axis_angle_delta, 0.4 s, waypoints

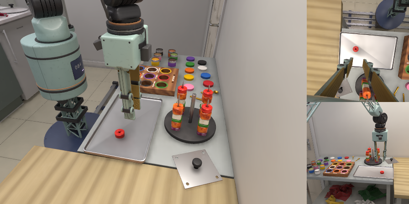R 619 -509 984, 2 0 -100, 8 100 0, 42. Camera 768 -981 1365, -14 79 -59, 98 18 1

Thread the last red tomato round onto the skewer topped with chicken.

position: -4.8 -1.5 -5.5; rotation: -0.25 0.97 -0.02 0.8
